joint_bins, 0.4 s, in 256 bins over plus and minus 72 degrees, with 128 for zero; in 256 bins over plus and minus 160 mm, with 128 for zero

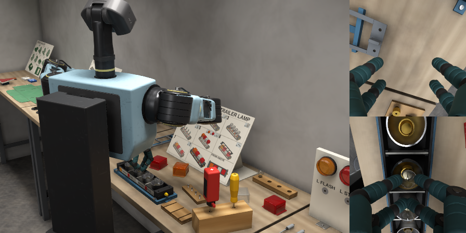R joints 73 3 -103 95 -109 78 -59, 330 76 929, 1 1 -100, 91 -41 0, 15, tips 19 -14 129, 19 17 130, -19 3 126, -19 -6 127. L joints 94 54 -116 86 -86 67 -152, 511 324 965, 0 0 -100, -100 4 0, 66, tips 19 41 130, 19 -42 131, -19 -41 131, -19 41 131. Torso joints 818. Base. Camera -893 -786 1666, 82 47 -33, 49 -87 -1

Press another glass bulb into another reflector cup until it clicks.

127 127 127 126 127 127 127 1 128 128 128 128 128 128 128 128 128 128 128 128 128 128 128 127 128 128 128 152 128 128 128 128 128 128 128 128 128 128 128 128 128 128 128 128
